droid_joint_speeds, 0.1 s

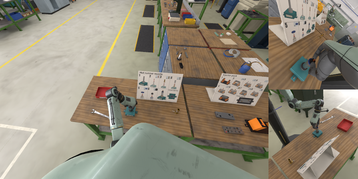R joints 49 15 93 -39 -109 86, 302 -441 121, 0 0 -100, -85 -53 0, 4, tips 22 39 129, 24 71 131, 8 53 77, -13 50 69. Torso joints 812. Base. Head -62 52. Camera 65 -67 926, 29 -54 -79, -88 -47 0

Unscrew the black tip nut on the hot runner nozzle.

[0.04, -0.20, 0.28, 0.07, 0.40, -0.66, 1.00, 0.000, 0.000, 0.000, 0.000, 0.000, 0.000, 0.000, 0.000, 0.000, 0.000, 0.000, 0.000, 0.000, 0.000, 0.000, 0.00, 0.00, 0.00]
